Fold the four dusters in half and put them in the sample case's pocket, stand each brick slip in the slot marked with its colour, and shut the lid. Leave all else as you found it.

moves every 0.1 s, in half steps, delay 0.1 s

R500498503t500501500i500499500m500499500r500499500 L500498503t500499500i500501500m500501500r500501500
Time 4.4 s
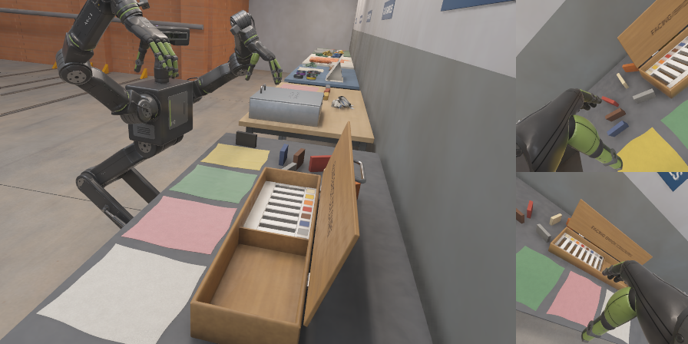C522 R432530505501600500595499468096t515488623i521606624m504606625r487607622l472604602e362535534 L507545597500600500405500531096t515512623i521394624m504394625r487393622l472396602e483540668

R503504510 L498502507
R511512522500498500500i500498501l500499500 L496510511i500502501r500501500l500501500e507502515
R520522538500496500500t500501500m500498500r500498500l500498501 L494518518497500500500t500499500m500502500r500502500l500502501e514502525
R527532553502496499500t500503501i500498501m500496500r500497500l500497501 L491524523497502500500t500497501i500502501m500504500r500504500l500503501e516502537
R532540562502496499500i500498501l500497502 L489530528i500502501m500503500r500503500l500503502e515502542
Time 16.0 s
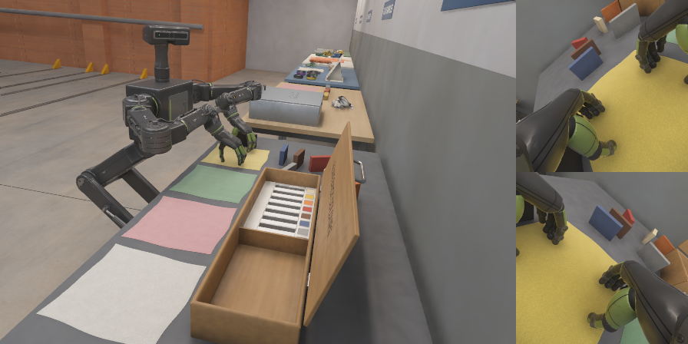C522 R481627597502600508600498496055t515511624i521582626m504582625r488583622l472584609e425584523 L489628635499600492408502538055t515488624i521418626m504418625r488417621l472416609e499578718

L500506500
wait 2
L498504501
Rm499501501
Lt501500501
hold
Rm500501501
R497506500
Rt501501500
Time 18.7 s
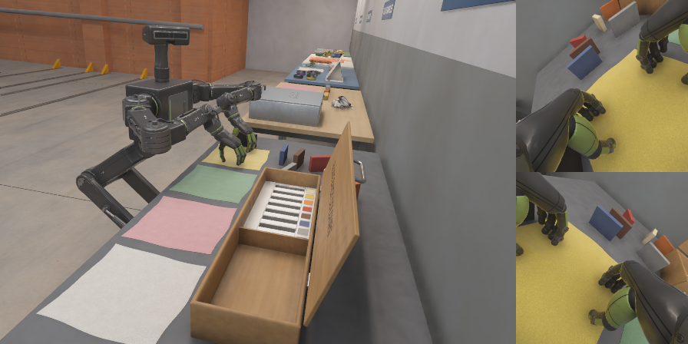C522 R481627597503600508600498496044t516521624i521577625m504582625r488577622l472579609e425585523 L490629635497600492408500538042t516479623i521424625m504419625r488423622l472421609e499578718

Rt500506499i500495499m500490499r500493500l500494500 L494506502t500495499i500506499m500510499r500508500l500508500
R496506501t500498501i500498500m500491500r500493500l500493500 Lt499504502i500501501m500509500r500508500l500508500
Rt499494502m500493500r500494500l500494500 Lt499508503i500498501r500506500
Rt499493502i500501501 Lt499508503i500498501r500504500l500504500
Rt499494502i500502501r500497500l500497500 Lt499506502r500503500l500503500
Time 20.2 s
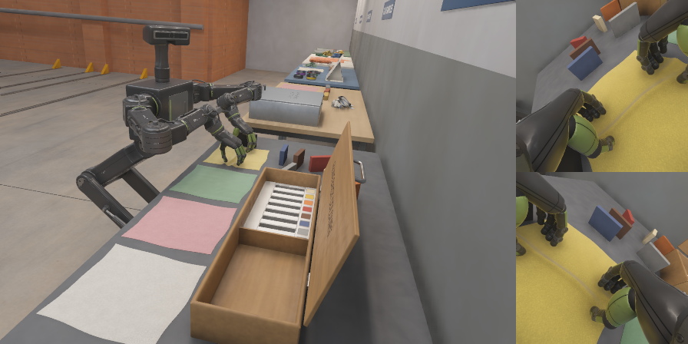C522 R482627597503600508600498496040t515520624i521575625m504576625r488576622l473578609e425585523 L490629634497600492408501538043t515482624i521425625m504424625r488424622l472422609e499578718

Rt500510499i500496500m500498500 Lt501485498i500506499m500503499
Rt501516497i500493499m500497499 Lt502476495i500510498m500506499
R496506501t502524494i500489498m500493499 Lt503469490i500515496m500509498
Rt502522493i500488497m500491498r500497500l500498500 Lt502478492i500512497m500510498r500503500l501503500
Rt501511497i500493499m500491499r500496500l500496500 L494506502t500492498i500506499m500510499r500505500l501505500
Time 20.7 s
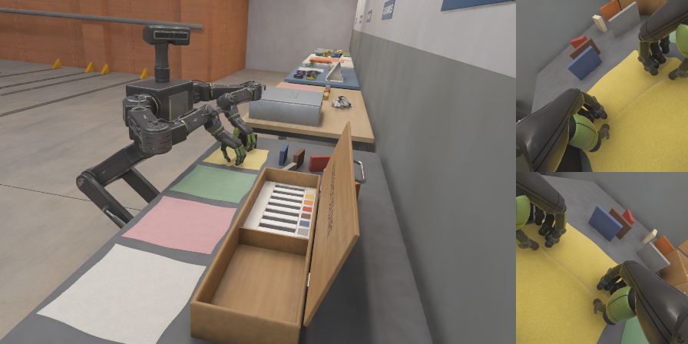C522 R482627597503600508600497496016t516539620i521565624m504576625r488571622l473573609e425585523 L490629634497600492408500538008t517455618i521438622m504426624r488429622l472427609e499578718

Rt499498501i500499500r500495500l500495500 Lt499506504i500499501m500506500r500506500l500506500
Rt499491504i500503501m500496500r500496500l500495500 Lt498511506i500497502r500506500l500505500
R494506500t499490504i500504501r500496500 Lt498511505m500503501r500505500l500504500
Rt499491503m500497500 L494506502t499509504i500497502
Rt499493502i500503501m500497501l500499500 Lt499506502i500498501r500502500l500502500
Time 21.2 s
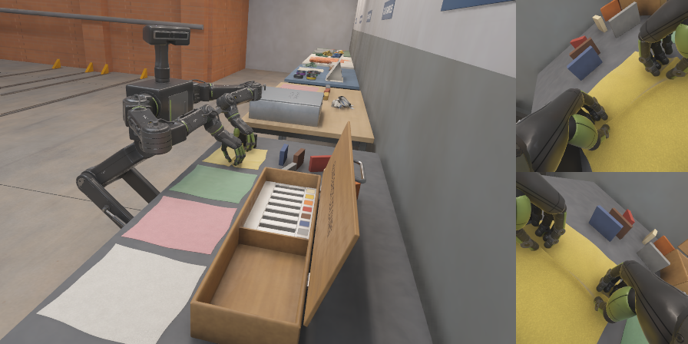C522 R482628597503600508600497496015t516538622i521564624m504571624r488565622l473567610e425585523 L490629634498600492408501538013t516461622i521437624m504430624r488436622l473434609e499578718

R496506501r499500500 Lt500504501
Rt500495501i500503501m500498501r500503500l500502500 Lt500506501i500498500m500502501r500498500l500498500
Rt500492502i500503501r500505500l500504500 Lt500509501i500496500m500501501r500494500l500494500
Rt500492502r500505500l500505500 L494506502t500510502i500495501r500493500l500493500
Rt500492501 Lt500510501
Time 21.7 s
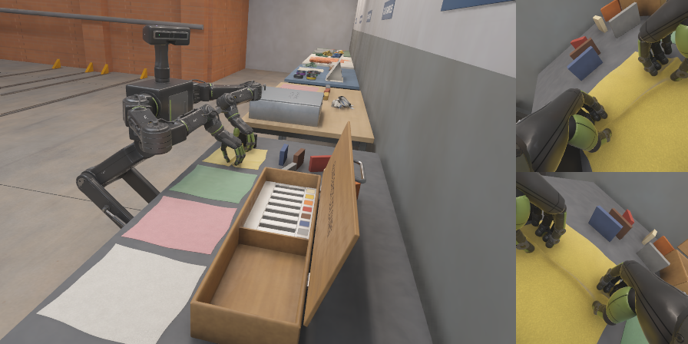C522 R482627597503600508600497496023t515531623i521568625m504570625r488567622l473569610e425585523 L490629634498600492408501538022t515468623i521433625m504430625r488434622l472432609e499578718

Rt500491501 Lt499509501
Rt500494501i500498500m500496501r500499500l500499500 L494506502t499505501i500502500m500503501r500502500l500501500
R493506501t500501500m500500501r500495500l500495500 Lm500500501r500504500l500504500
Rt500508499i500495499m500499500 Lt500496500i500504499m500501500r500506500l500506500
Rt501515496i500493498m500497499 L494506502t501490497i500506498m500502499
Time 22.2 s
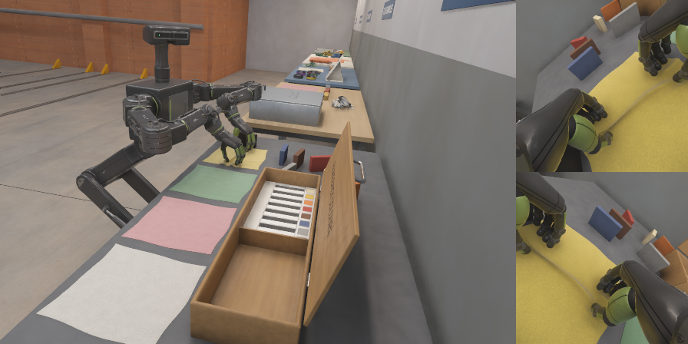C522 R482627597503600508600497496025t516528624i521567625m504571625r487566622l472569610e425585523 L490629634498600492408501538026t515473624i521433626m504430625r488433622l472431609e499578718

Rt502521493i500489497m500494498 Lt501483495i500509497m500505498
Rt502520492i500490497m500492498r500499500l500499500 L497504503t502476492i500512497m500508498
Rt502518492i500490496m500490497r500499500 Lt502478491i499511496m500509498
Ri499492497m500490498r500498500l500498500 L494504502t502484493i499509497m500509498r500502500l500502500
Rt501509496r500497500l500497500 L494504502t502489495i499509497m500508498r500503500l500503500
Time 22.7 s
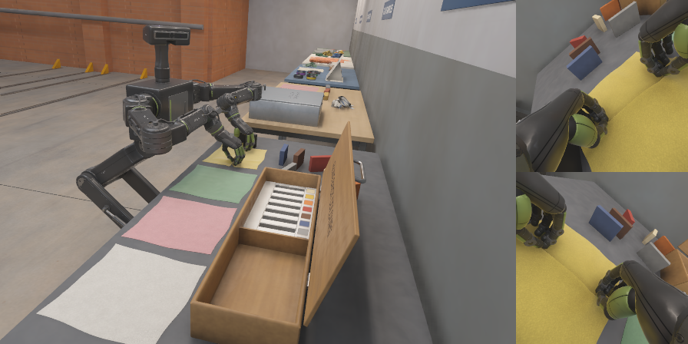C522 R482628597503600508600498496000t517550617i521558623m504565623r487564622l472566610e425585523 L490629634497600492408500539000t516451618i521443623m504435623r488437622l472434609e499578718

R496506501t501505499i499493498m500497500 Lt502494498i500508498m500505500r500504500l500503500
Rt501501501i500494499r500496500l500497500 L496506501t501497500i500507499r500504499l500503500
Rt501497503i500496500m500499501r500496500 Lt501502501i500505499m500499501l500503500
Rt501498502i500495499m500498501r500496500l500497500 Lt501502501i500504499m500500501r500503499l500504500
Rt500498502r500497499 Lt500503502i500503500m500499501r500501500
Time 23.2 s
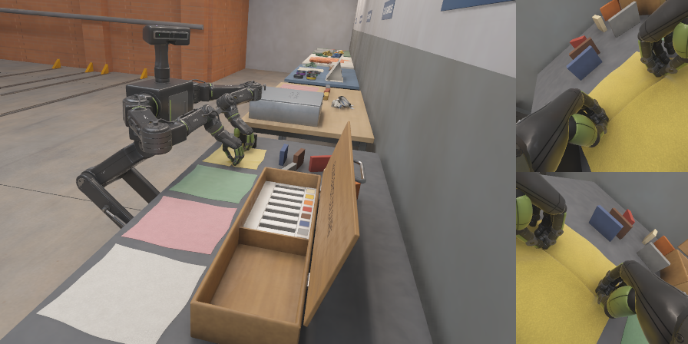C522 R482628597503600508600497496000t516550619i521558624m504562624r487561622l472561610e425585523 L490629634497600492408501539000t516453620i521443624m504441623r488438621l472440609e499579718

Rt501504499i500492498m500497500r500496499l500497500 Lt501497500i500505499m500500501r500502500
R494506500r500497499 Lt502490496i500509497m500502500r500502499
Rt502511495i499488496m500494499r501497499 Lt503482491i499513495m500505499r500504499l500501500
Rt503515492i499486494m500493498r501497499l500499500
Rt503516491i499485494m500492498 L494504502t503483491i499515494m500505498l500501500
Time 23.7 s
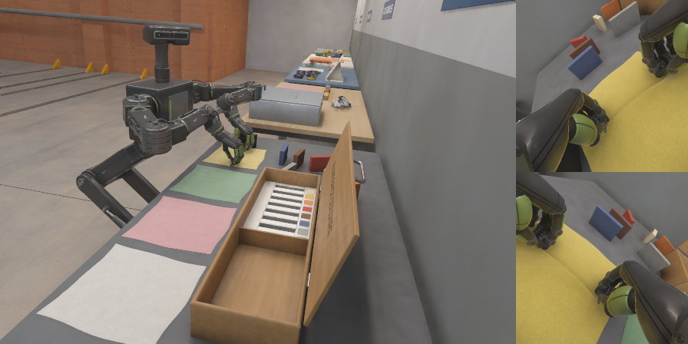C522 R482628597503600508600497496000t516551619i521557625m504561624r488556621l472558610e425585523 L490629634497600492408501538000t515450619i520443624m504444623r488442621l472442609e499579718

Rt503516491i499485493l500499500 Lr500502500l500502500
Rr500499500 L497506503t504484491i500517493m500504498
R494506500m501492497l500499500 Lt504484491m500504499r500502500
Ri499485494r500499500 Lr500502499
Rr500499500
Rr500499500 Lm501504498r500502500l500501500
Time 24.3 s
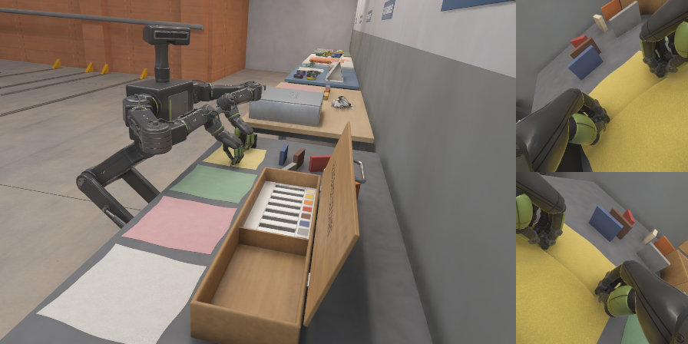C522 R482628597503600508600498496000t515552618i522556625m504560624r488554620l472557610e425585523 L490629635497600492408501538000t515448619i522444624m504445623r488445620l472444609e499579719

R497498500500500500500r500499500 L497498500500500500500t500511506i499497501m500499502r500500502l500504500
Lt500509506m500501502r500501502l500506500
Rt504515491r500499500 Lr500503501l501506500
Rm500492497l501499500 Lt500501502i499499500m500503501r500505500
Rr500499500 Lt500498501m500503501r500505500
Rr500499500 Lm500504501r500505500
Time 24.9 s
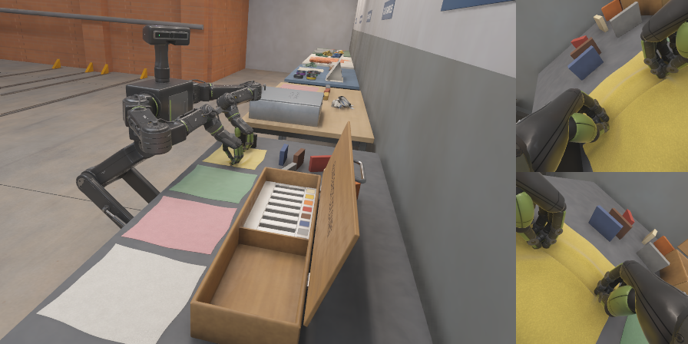C522 R481627597503600508600497496000t515553618i522556625m504559624r488553620l472557610e425585523 L490629635498600492407501538000t515455624i521441625m504447625r488448622l472451610e499579719

R500498500t504516491i497485493 L497500500m500505500
R500494500r500499500 L496498501t500494498i500502499m500502499r500499500l500497500
R498488501 L496492501t501481493i500509497m501505497
R498482501i500484493r500499500 L496486501t503470486i499515495m501508495r500498500
R498478501 L498478501t504467482i499517493m501509495
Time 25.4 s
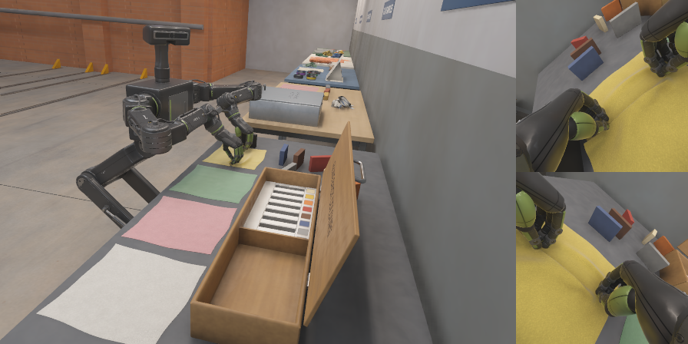C522 R482626597503600508600498496000t514553618i519557625m503558624r488552620l473556610e425584523 L490628635497600492408501538000t515451624i521442625m504448626r488450622l473449609e499578718

R498476501r500499500 L498478501
R498478501 L498480501
R498482501r500499499 L498480501
R498484501 L498484501t502488492i498512495m500505497r500499500l500499500
R498488501r500499500 L498488501
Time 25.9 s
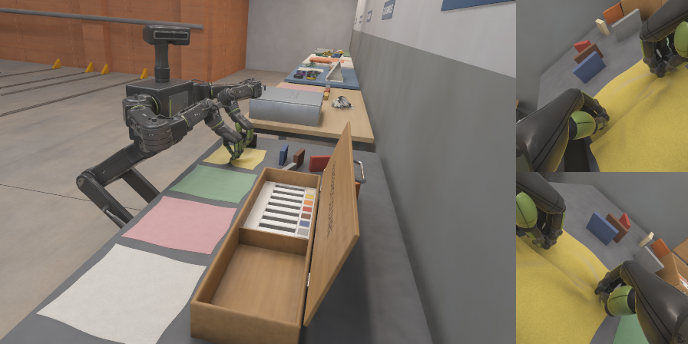C522 R482622597503600508600498496000t515553618i521556625m503558624r488551620l473556610e426582523 L490623635497600492408501538000t515446622i522441626m504449625r488450622l473448609e499575719

R498492501 L498492501t501491494i498510496m500504498
Lt501492495i499508498
Lt500500499i500503499m500501500
Rr500501500 Lt500504500i500501500m500499500
Lm500499501
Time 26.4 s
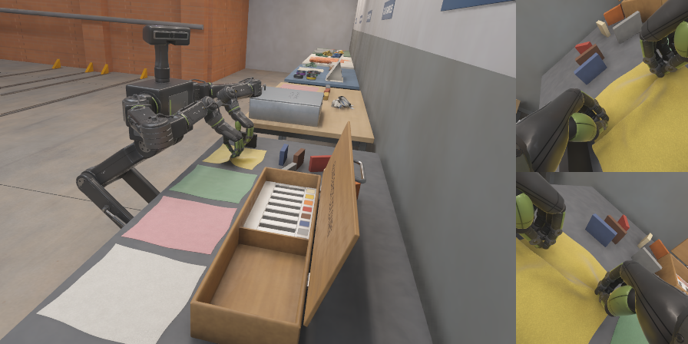C522 R482620597503600508600498496000t515553618i521556625m503558624r488550620l473556610e426581523 L490622635497600492408501538000t515451622i521442625m504451624r488449622l473447609e498575719

hold
Rr500499500 L497498500t499502501m500498501
L496498501500500497500t499507501i500498500m500494501r500496500l499496500
L493500501502500496500t499512502i500497501m500492501r500493500l500495500
Rr500501500 L493500501t498527502i500486501m499481502r500482500l500479500
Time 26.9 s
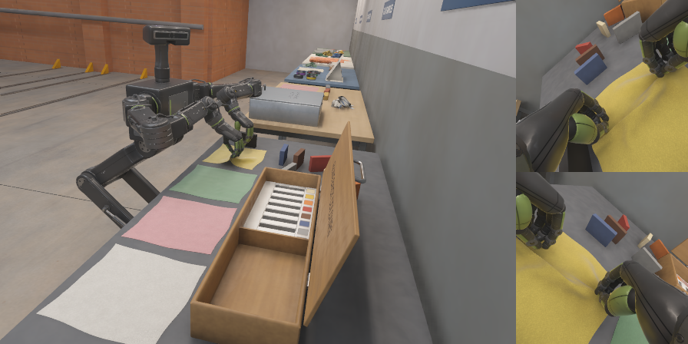C522 R482620597503600508600498496000t515553618i521556625m503558624r488550620l473556610e426581523 L490622635498600492407502538000t516455622i521441625m504448625r488448622l472446609e499574718

L493500501t499513501i500496500m500491500r500492500l500490500
L494500502t500517500i500488499m500485499r500484500l500487500
Rr500499500 L494500502t500519500i500483500m501485500r500483500l500482500
Lm500486500l499482500
L496498501t500511500i500489500m500487500r500488500l501488499
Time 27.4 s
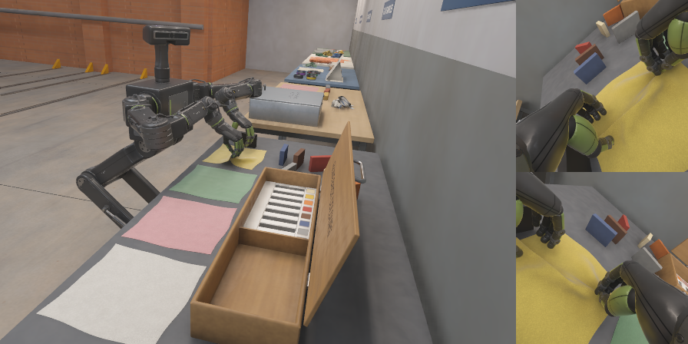C522 R482620597503600508600498496000t515553618i521556625m503558624r488550620l473556610e426581523 L489622635499600493408502538052t514488624i521418626m504423626r487421622l472417610e499574717

Rr500501500 Lt501503500r500494500l501496499
L498500501
L498506501
Rr500499500 L498514501
L498518501
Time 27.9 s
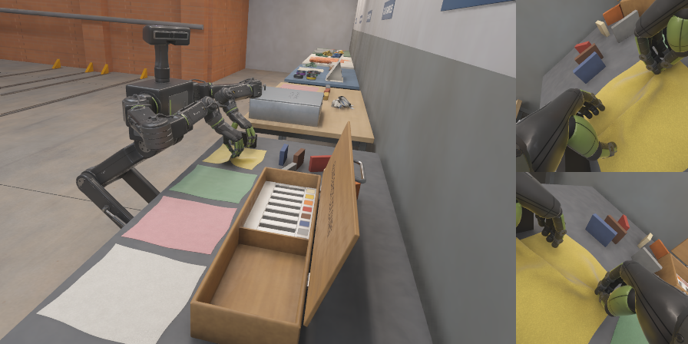C522 R482620597503600508600498496000t515553618i521556625m503558624r488551620l473556610e426581523 L488623635499600493408502538060t515491624i521415626m504416625r487416622l473414609e499575717

L498516501
Rr500501500 L498510501
L498506501
hold
Rr500499500 L498500501
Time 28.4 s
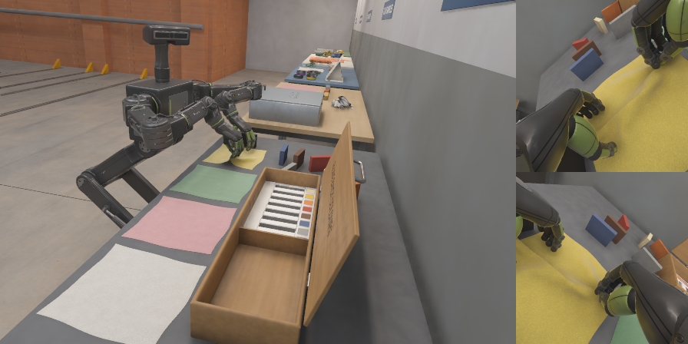C522 R482620597503600508600498496000t515553618i521556625m503558624r488551620l473556610e426581523 L488627635499600493408502538060t515491624i521415626m504416625r487416622l473414609e499578717

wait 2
Rr500501500
Rr500502501 L497500500
L497504500
Rr499500500 L500506500
L500508500
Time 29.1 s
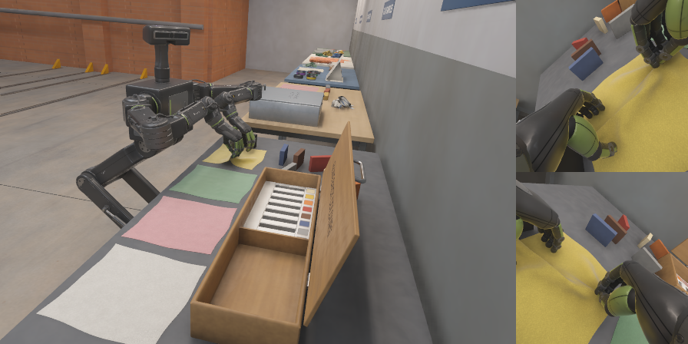C522 R482620597503600508600498496000t515553618i521556625m503558624r488551621l473556610e426581523 L488628635499600493408502538060t515491624i521415626m504416625r487416622l473414609e499578717

L498508501
Rr500501500 L497506500
L497508500
hold
Rr501499500 L498506501
R500498500
hold
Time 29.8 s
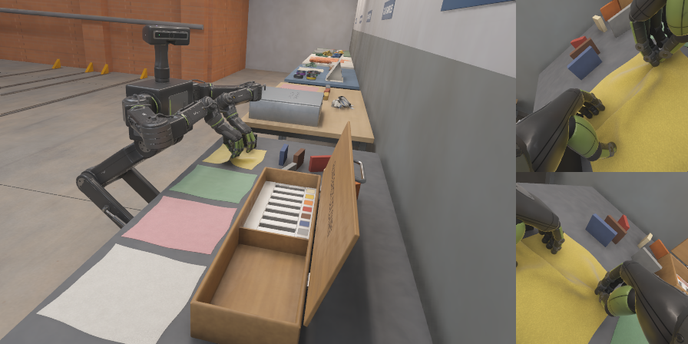C522 R481620597503600508600498496000t515553618i521556625m503558624r488551621l473556610e426581523 L488629635498600493408501538060t514491624i521415626m504415625r487416622l473414609e499579717

hold
Lt502500501
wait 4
Lt501501500r500504500l500504500
Lt501492500i499504500m500502500r500505500l500505500
Lt501501500i499500500m500501500r500502500l500502500
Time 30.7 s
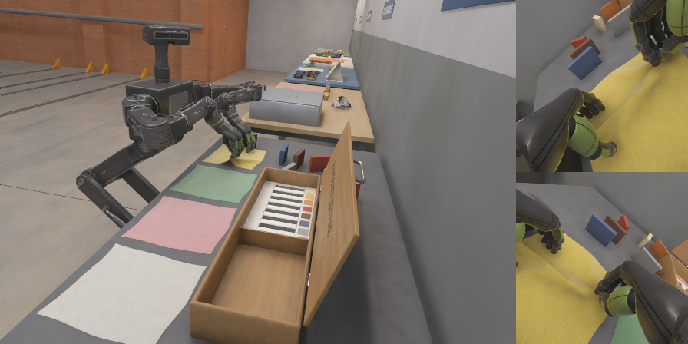C522 R482620597503600508600498496000t515553618i521556625m503558624r488550620l473556610e426581523 L489628635498600493408501538060t514491625i521415626m504416625r487417622l473416610e499579717

Lt501488499i500505500m500504500r500502500l500502500
L498504501t501501500i500500499m500501500r500499500l500498500
Lt501493500i500504500m500502500r500503500l500503500
L500506500t501485498i500508499m500505499r500505500l500504500
Lt502478497i500511499m500506499
